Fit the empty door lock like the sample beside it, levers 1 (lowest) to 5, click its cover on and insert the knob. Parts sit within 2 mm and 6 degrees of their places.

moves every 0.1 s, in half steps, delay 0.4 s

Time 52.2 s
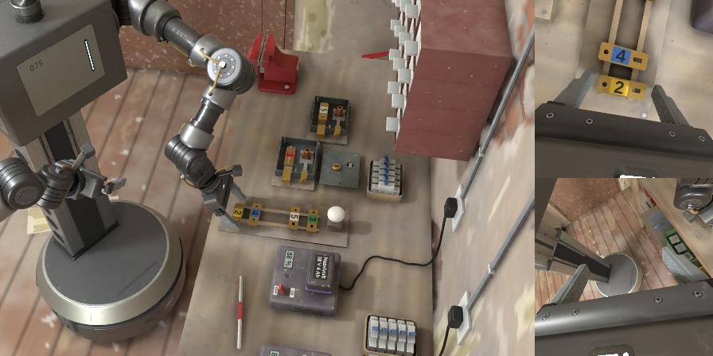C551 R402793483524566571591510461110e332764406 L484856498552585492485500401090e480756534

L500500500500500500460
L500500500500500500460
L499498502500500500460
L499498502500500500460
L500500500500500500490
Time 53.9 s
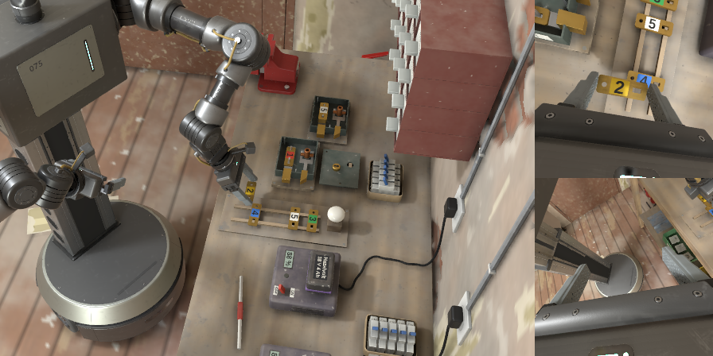C551 R402792484524566571591510461110e332764406 L496847515552585492485500401075e492746551

L562500590e528528650
L561500586e516528645
L556500582501500498500e502526630
L542498562e499512594
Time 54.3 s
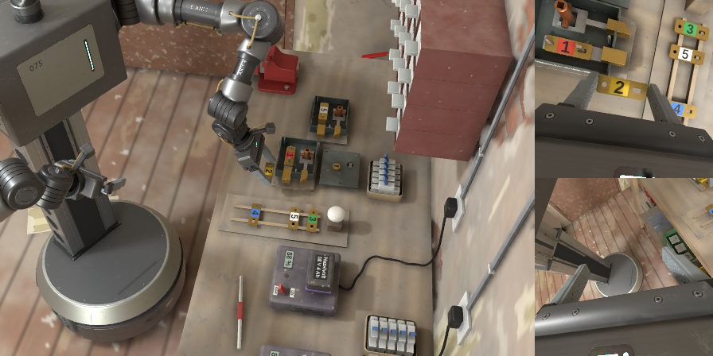C551 R402793483524566571591510461110e332764406 L509847533552585492485500401075e501747576

L529498540
L514498517
hold
hold
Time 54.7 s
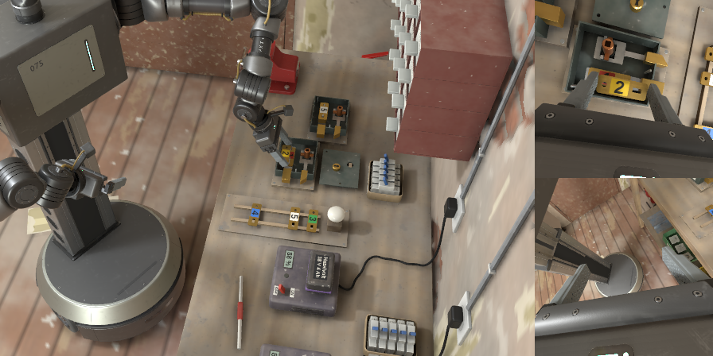C551 R402792484524566571591510461110e332764406 L520847549552585492485501401075e503752602

hold
hold
L500508500
L500516500
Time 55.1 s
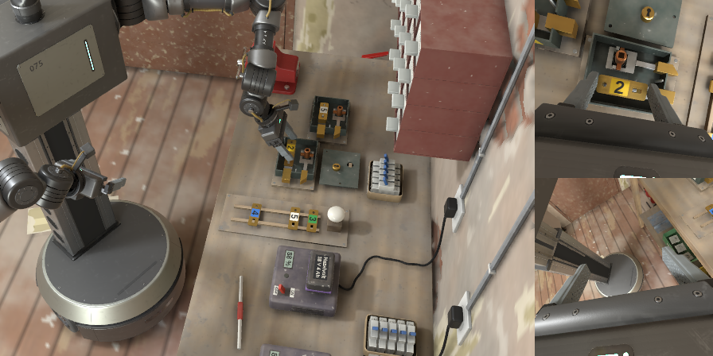C551 R402793483524566571591510461110e332764406 L522847551553585492485501401075e502752605

L500524500
L499526502
L499526502
L497522500
L498514499
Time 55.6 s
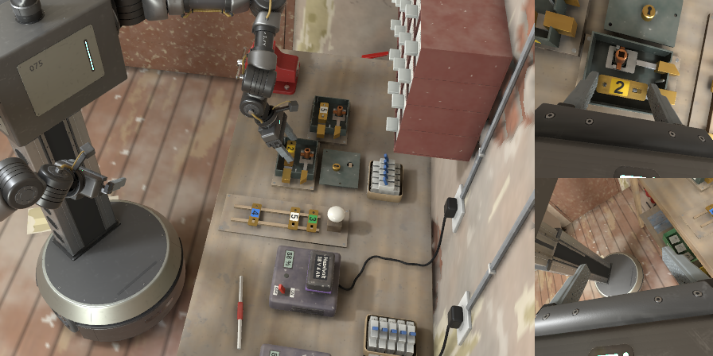C551 R402793484524566571591510461110e332764406 L522849551553585492485501401075e502754605

hold
hold
L502500501500500500510
L502500501500500500508
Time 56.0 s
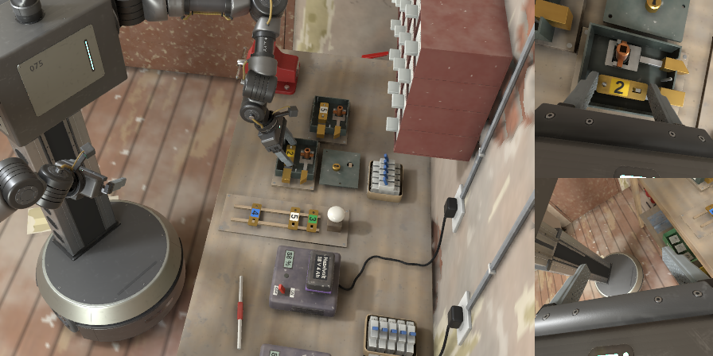C551 R402793484524566571591510461110e332764406 L522854552553585492485501401075e502757604

hold
hold
L497498500
L497482500
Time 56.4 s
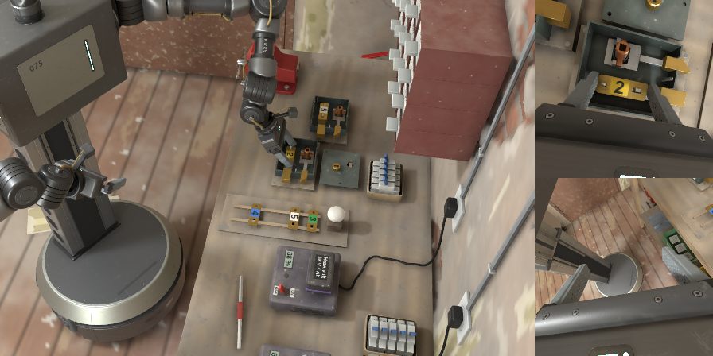C551 R402793484524566571591510461110e332764406 L522854551553585492485500401084e502757604

L500466494
L510456467
L518460436
L524474404500500497500e506484410
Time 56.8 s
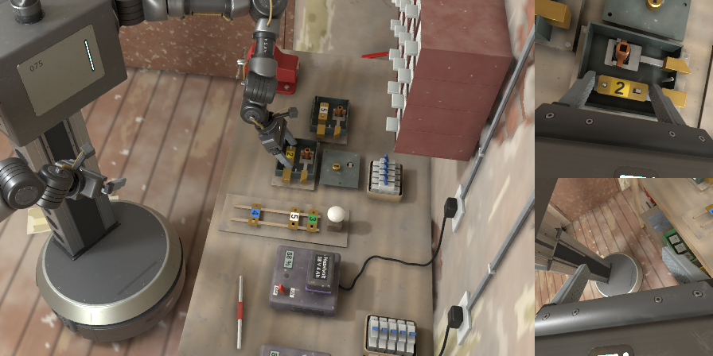C551 R402793484524566571591510461110e332764406 L522854552553585492485501401083e502756604

L528490390500500497507e497494395
L529498383500500497500e493504391
L529498383498500496500e484506392
L528500384e480512397
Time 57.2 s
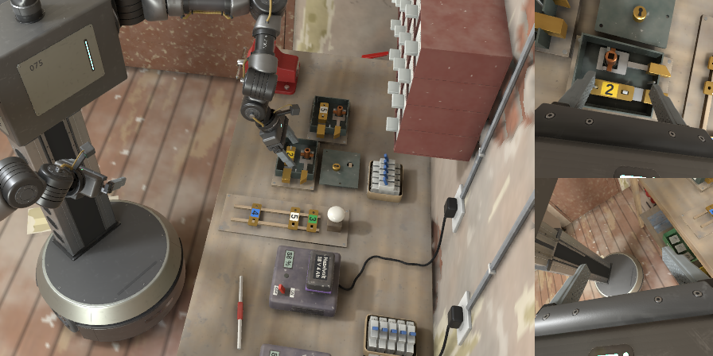C551 R402792484524566571591510461110e332764406 L524846543553585492485500401083e503752595

L529498383498500496500e476512398
L528500387
L528498393498500496500
L519508422
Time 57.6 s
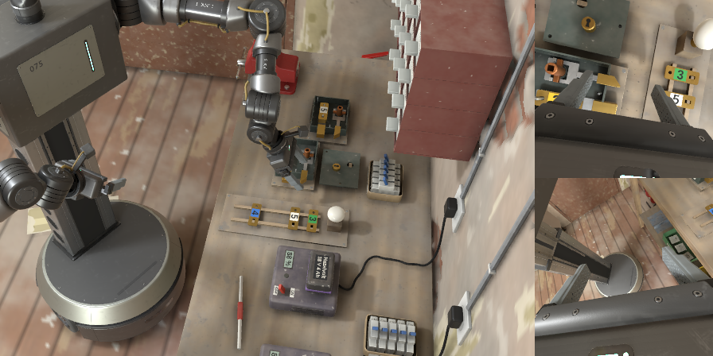C551 R402793483524566571591510461110e332764406 L530846519555583492485500401090e500753573

L512514455500502497500
L507512482
L503506497
hold
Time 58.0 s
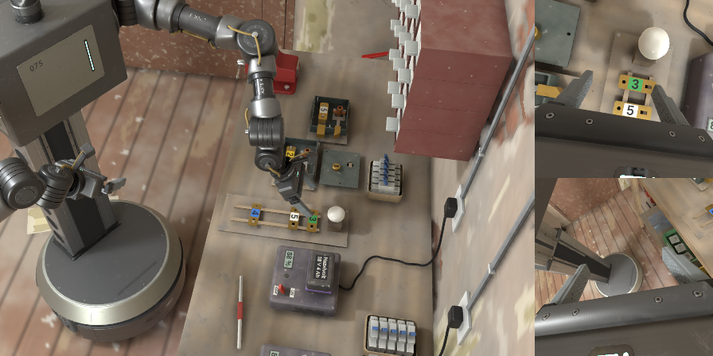C551 R402793483524566571591510461110e332764406 L535846497556582491485500401090e493757554

hold
hold
L502516501
L502532501
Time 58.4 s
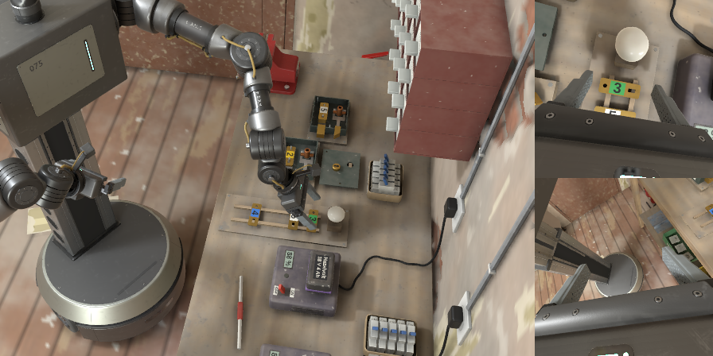C551 R402792484524566571591510461110e332764406 L536848493557582491484500401090e492759552

L502542501
L500538500
L500524500
hold
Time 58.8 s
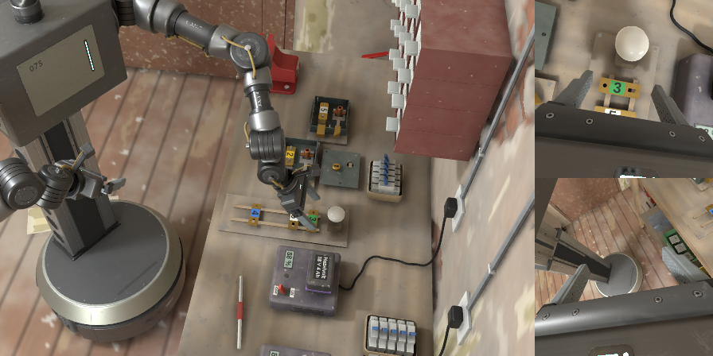C551 R402793484524566571591510461110e332764406 L536850493557582491484500401090e491761551

L500500500
L500500500500500500460
L500500500500500500460
L500500500500500500460
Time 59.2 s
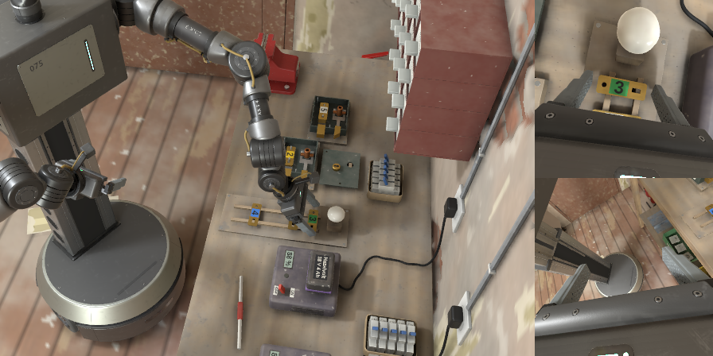C551 R402793483524566571591510461110e332764406 L537856493557582491484500401090e490765550

L500500500500500500490
L500496500500500500490
L499482502500500500490
L498466506
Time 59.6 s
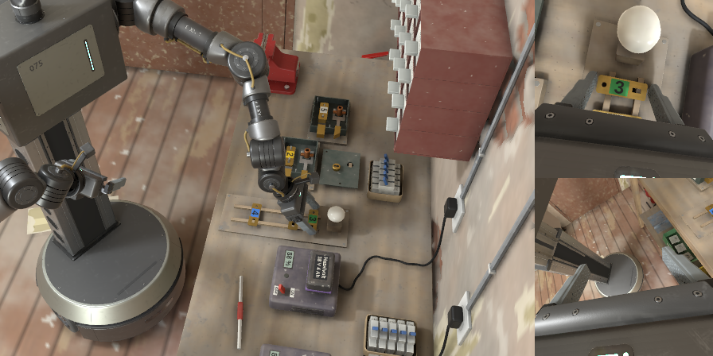C551 R402793484524566571591510461110e332764406 L537856493557582491484500401075e490765550

L493454533
L482454564
L478468594e536462584
L473488609e533472591
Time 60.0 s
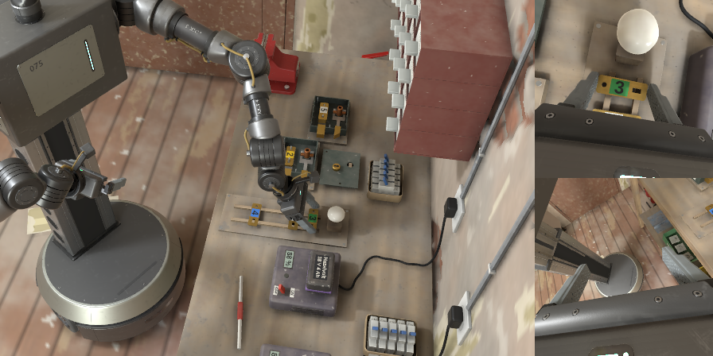C551 R402793483524566571591510461110e332764406 L536853493557582491484500401075e491762551

L471500617502498501500
L469502616
L469502616
L469500616
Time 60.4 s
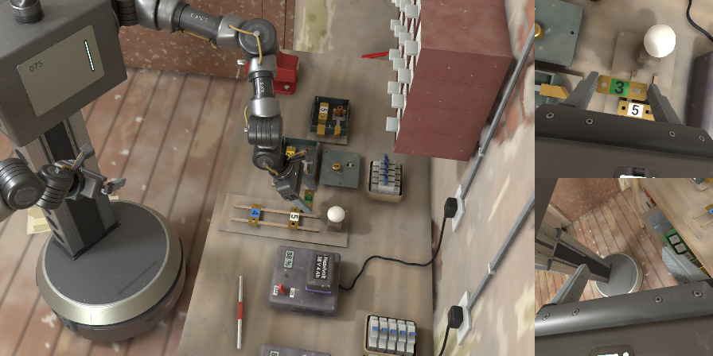C551 R402793484524566571591510461110e332764406 L532847510557582491484500401075e498755567

L471500614
L473500606e503490592
L478500581
L484500552
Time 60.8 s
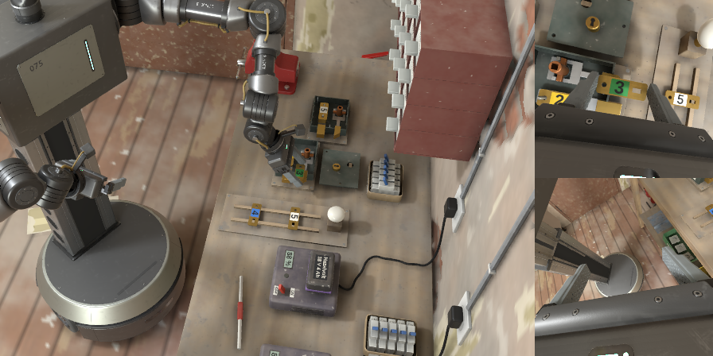C551 R402793483524566572591510461110e332764406 L526847533557582491485500401075e503753587

L494500526
hold
hold
hold
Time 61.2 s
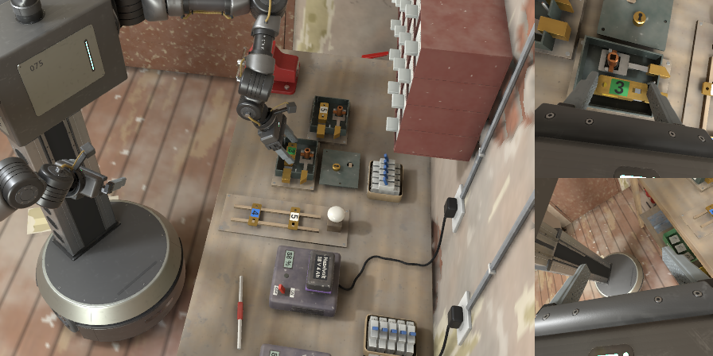C551 R402792484524566571591510461110e332764406 L522847550557582491485500401075e503752603

L500508500
L500516500
L500522500
L500524500
L500522500
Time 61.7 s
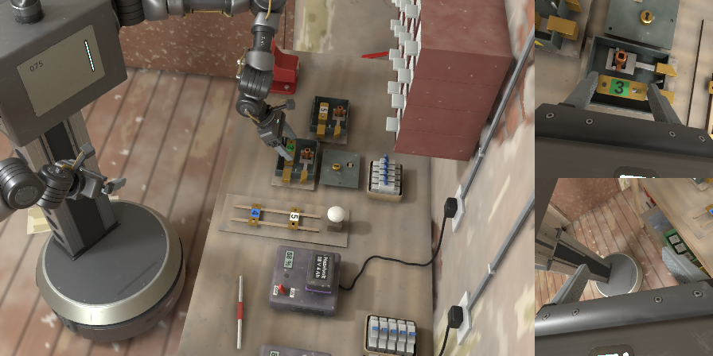C551 R402793484524566571591510461110e332764406 L522847552557582492485500401075e503753604

L498520499
hold
L500504500
hold
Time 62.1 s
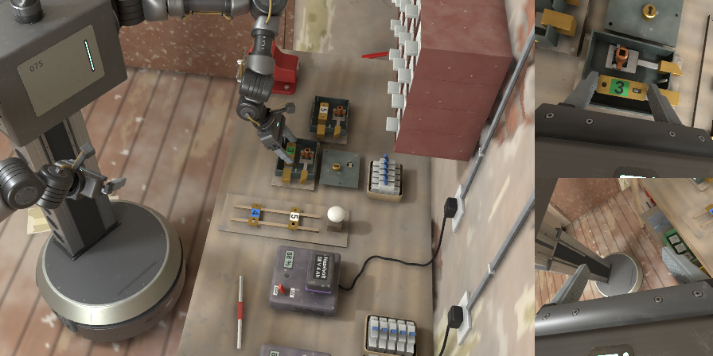C551 R402793484524566571591510461110e332764406 L522851552557582492485501401075e502756604

hold
L500500500500500500510
L500500500500500500508
hold
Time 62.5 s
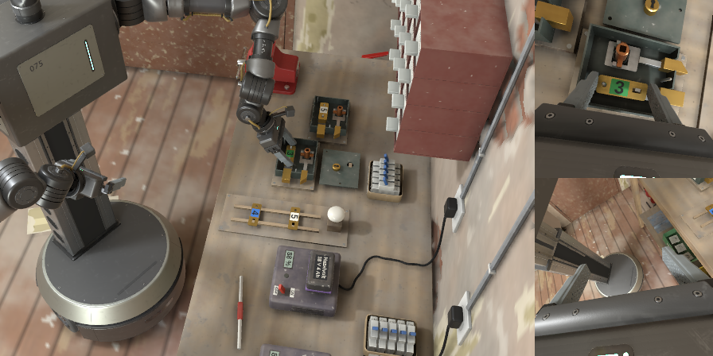C551 R402793484524566571591510461110e332764406 L522853552557582492485500401075e502757604

hold
L500498500
L500484500
L497468495
L485460469500502500500
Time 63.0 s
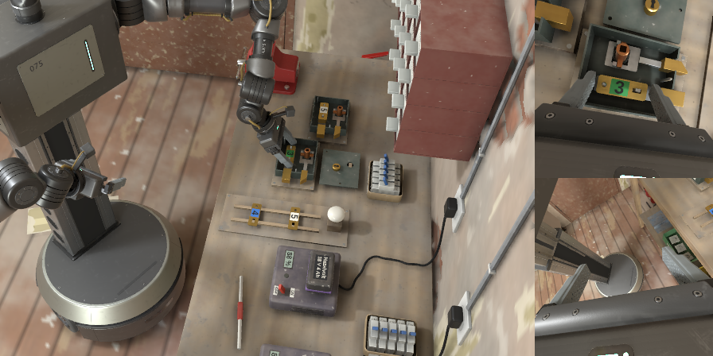C551 R402793484524566571591510461110e332764406 L522853552557582492485500401083e502757604

L469464437
L459478410502502501500e502484384
L454492397502500501507
L449498393500500503500
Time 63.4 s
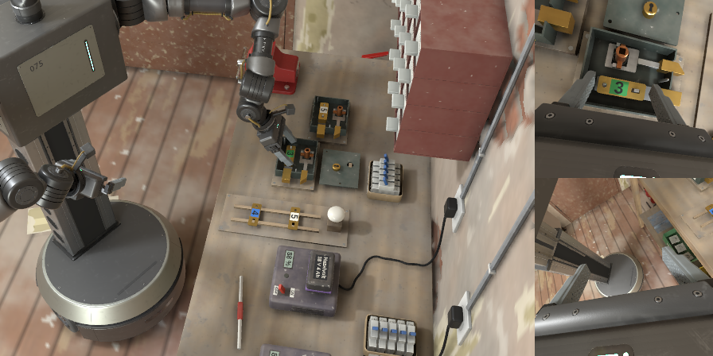C551 R402792484524566571591510461110e332764406 L522849551557582491485500401083e503754602

L446500394e474494367
L449500396500502503500e466482371
L450500395e459492381
L450500395e454492387
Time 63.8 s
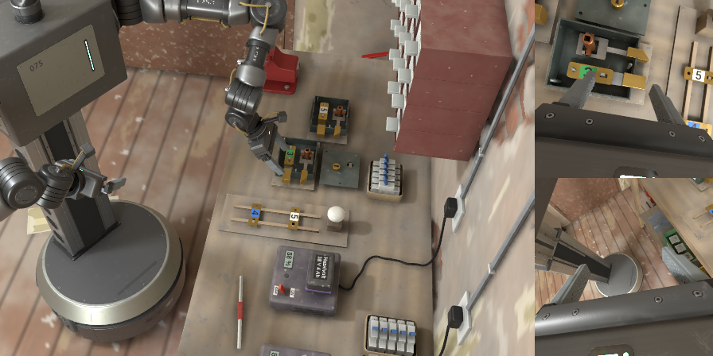C551 R402793483524566571591510461110e332764406 L513846533556582491484500401083e501753577

L453502404502502501500e448490398
L466506429e457492424
L478514458499502502500
L491510482
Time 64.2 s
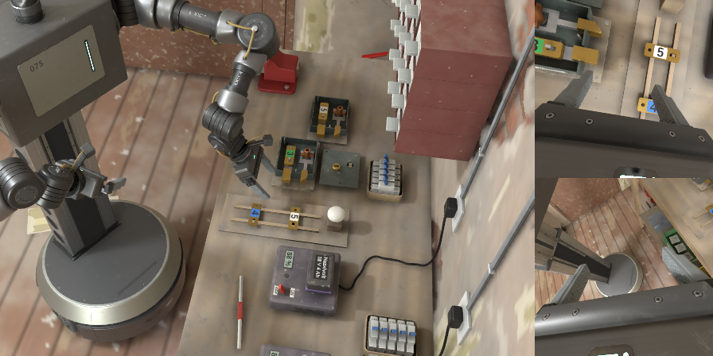C551 R402792484524566571591510461110e332764406 L502846511554583491483500401090e493751553

hold
L502500501
hold
hold
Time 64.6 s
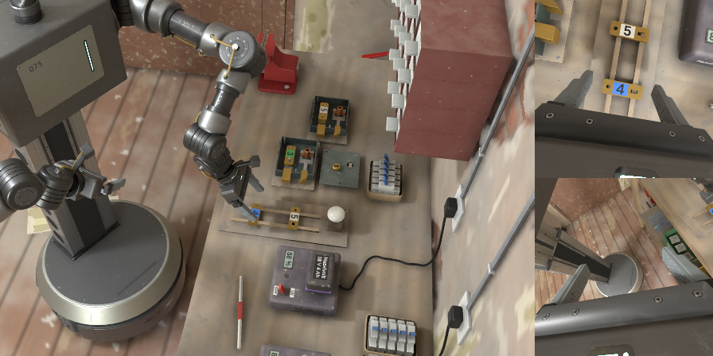C551 R402793483524566571591510461110e332764406 L496848498554584490482500402090e487751542

L500516500
L502534501
L502544501
L502540501
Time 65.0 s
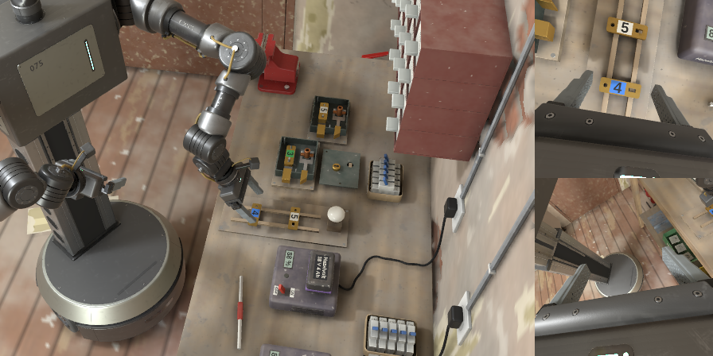C551 R402793484524566571591510461110e332764406 L496848498554584490482500402090e487751542

L500524500
hold
L497498500500500500500
L499498502502500501460
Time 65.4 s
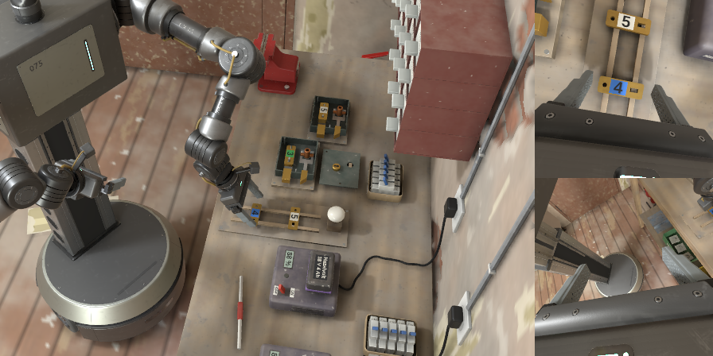C551 R402793484524566571591510461110e332764406 L496854498554584490482500402090e486757542

L500500500500500500460
L501500498500500500460
L500500500500500500460
L500498500500500500490
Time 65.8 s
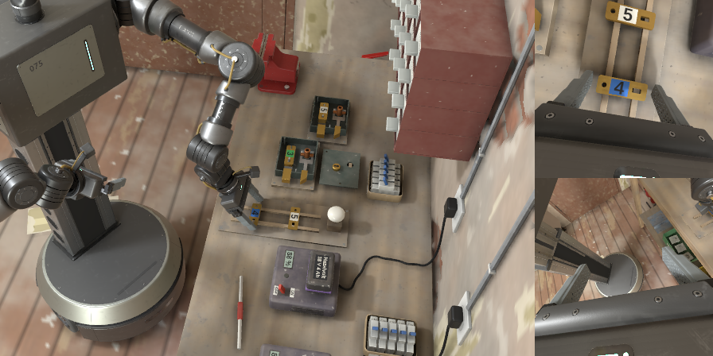C551 R402793484524566571591510461110e332764406 L496856498554584490482500402090e486757542

L499484502500500500490
L502466507500500500490
L515454529
L527454557500498500500
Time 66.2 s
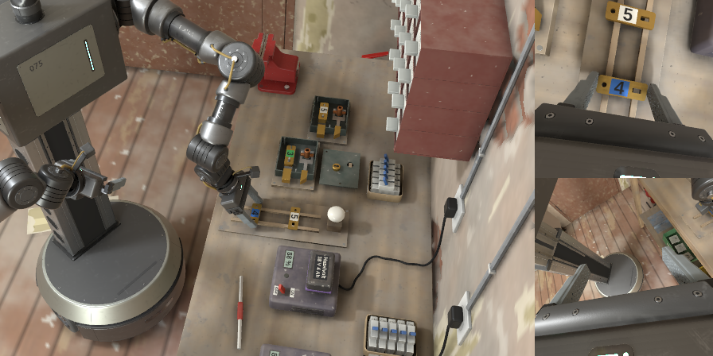C551 R402793484524566571591510461110e332764406 L496856498553584490482500402075e486757542

L541468585e543462573
L546486600500498500500
L551498607
L550500605500498500500
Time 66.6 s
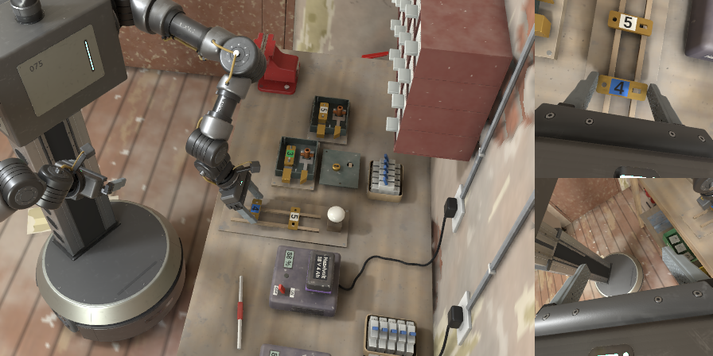C551 R402793483524566572591510461110e332764406 L498850502554584490482500402075e490751547

L550502605e534510629
L548500604500498500500e528516637
L548500604e516522645
L546500597500498500500e507518637
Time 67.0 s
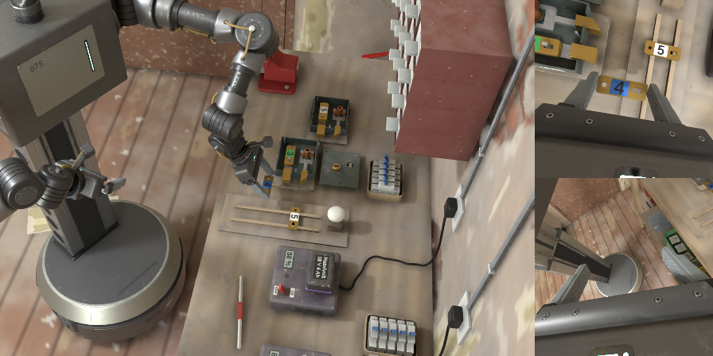C551 R402792484524566571591510461110e332764406 L507847521554584491483500401075e499748568

L537498576
L524498549
L509500523
hold
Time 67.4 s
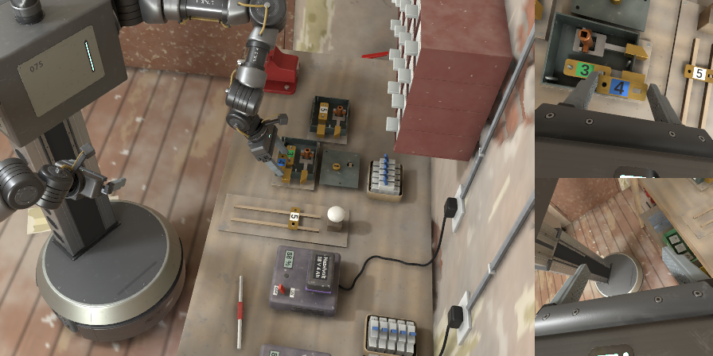C551 R402793484524566571591510461110e332764406 L517847543554584491484500401075e503751596

hold
hold
hold
L502506501
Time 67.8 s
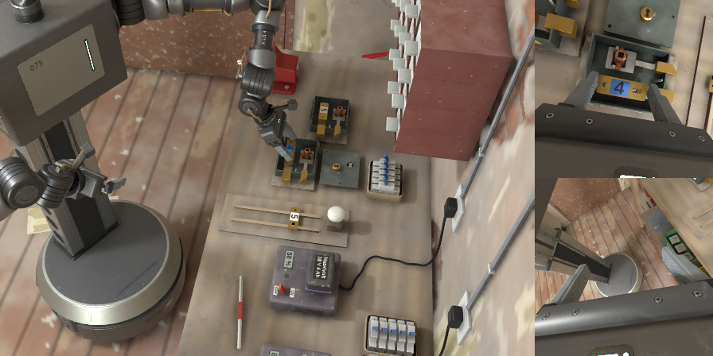C551 R402793484524566571591510461110e332764406 L522847552554584491484500401075e502752605

L501512498
L500518500
L500520500
L500522500
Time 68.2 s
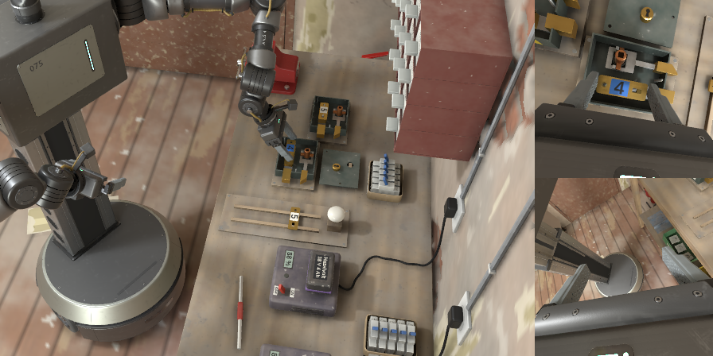C551 R402793484524566571591510461110e332764406 L522847552554584492484500401075e502752605

L500518500
L500512500
hold
hold
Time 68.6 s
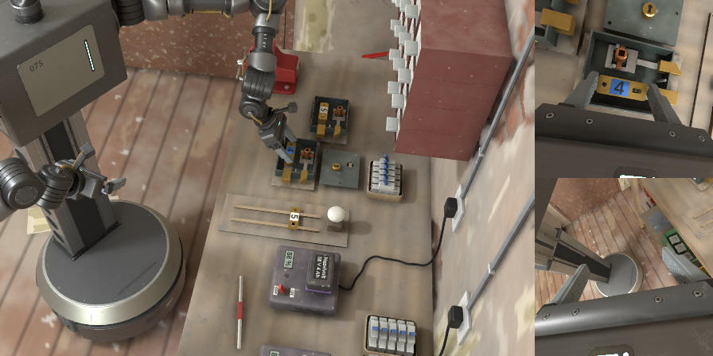C551 R402793484524566571591510461110e332764406 L522851552554584492484500401075e502755605

L499500502500500500510
L499500502500500500508
hold
hold
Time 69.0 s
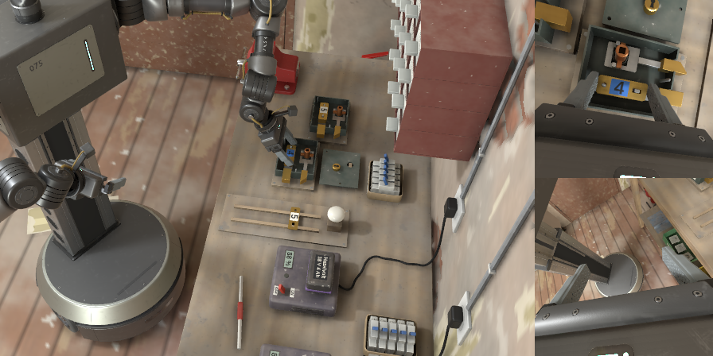C551 R402793484524566571591510461110e332764406 L522853551554584492484500401075e502756605

L500498500
L500484500
L501470493
L501464464
L502468433501500498500
